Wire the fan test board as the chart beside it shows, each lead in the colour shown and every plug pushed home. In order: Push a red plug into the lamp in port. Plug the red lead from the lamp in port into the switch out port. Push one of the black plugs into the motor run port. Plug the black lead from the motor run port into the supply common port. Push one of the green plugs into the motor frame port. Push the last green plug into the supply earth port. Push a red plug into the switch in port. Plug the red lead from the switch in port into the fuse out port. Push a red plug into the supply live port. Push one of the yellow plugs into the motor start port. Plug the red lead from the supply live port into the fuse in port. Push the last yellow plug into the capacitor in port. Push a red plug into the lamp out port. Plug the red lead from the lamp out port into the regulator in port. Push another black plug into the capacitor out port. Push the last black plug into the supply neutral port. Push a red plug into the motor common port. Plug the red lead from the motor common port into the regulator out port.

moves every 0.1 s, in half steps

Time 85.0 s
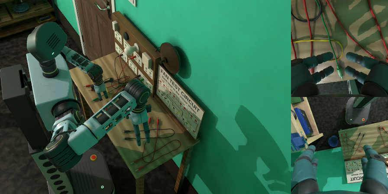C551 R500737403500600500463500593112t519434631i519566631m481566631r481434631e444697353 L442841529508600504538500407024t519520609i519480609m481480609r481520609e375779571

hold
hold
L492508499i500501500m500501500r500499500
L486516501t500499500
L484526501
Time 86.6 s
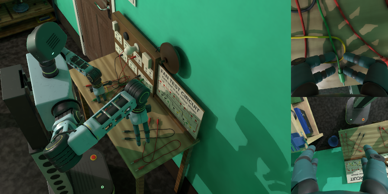C551 R499737402500600500463500593112t519434631i519566631m481566631r481434631e444697353 L440847529508600503538500407014t519515609i519485609m481484608r481515608e373780570

Lt500495500i500505500m500504501r500496501
Lt500495500i500505500m500504501r500496501
Lt500495500i500505500m500504501r500496501
Lt500495500i500505500m500504501r500496501
Lt500495500i500505500m500504501r500496501
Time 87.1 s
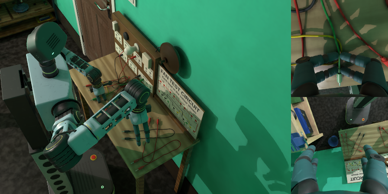C551 R499737402500600500463500593112t519434631i519566631m481566631r481434631e444697353 L440848529508600503538500407001t519508609i519491610m481490608r481510608e373780570

Lt500495500i500505500m500499501r500501501
Lt500499499i500502499m500500501r500500501
Lt500497498i500504497m500503499r500497499
L496504503t500496496i500506495m500505497r500495497
Lt500496497m500505498
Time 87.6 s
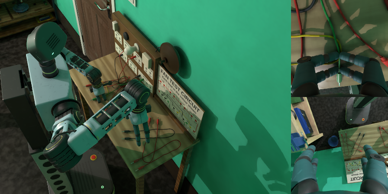C551 R499737402500600500463500593112t519434631i519566631m481566631r481434631e444697353 L440847529508600504538500407000t519507610i519492610m481491608r481509608e373780570

Lm500504498r500496498
hold
hold
hold
hold
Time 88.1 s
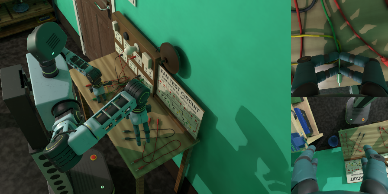C551 R500737402500600500463500593112t519434631i519566631m481566631r481434631e444697353 L440847529508600504538500407000t519507610i519492610m481491608r481509608e373779570

L498496500
L498490500
L499476504500506500500
L501462508498512500500
L505450517498528500500
